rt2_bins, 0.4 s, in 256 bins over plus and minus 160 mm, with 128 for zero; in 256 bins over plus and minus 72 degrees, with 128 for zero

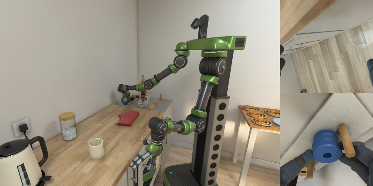R 562 -672 897, 8 -40 -91, 98 20 0, 38, tips 0 -27 145, 12 28 147, -12 27 146. L 583 463 936, 61 29 -74, -66 -32 -68, 126, tips 0 75 145, 12 -74 147, -12 -74 147. Base. Camera 704 1064 1513, -17 -94 -28, -98 18 -1

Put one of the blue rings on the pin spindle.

0 128 129 138 128 128 128 209 128 129 128 128 127 128 128 127 128 128 128 128 128 128 128 0 128 128 128 128 128 128 128 128 128 128 128 128
